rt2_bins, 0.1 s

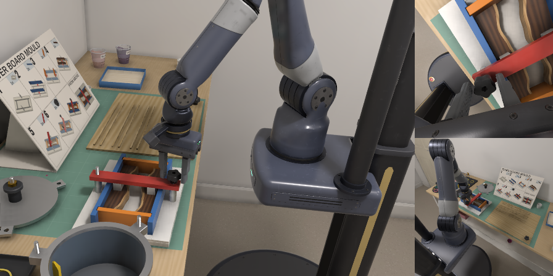R 370 175 898, 0 0 -100, 97 -26 0, 43. Base. Camera 277 1021 1501, 2 -86 -50, -99 -7 8

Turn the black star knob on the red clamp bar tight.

0 128 128 128 128 128 173 156 128 128 128
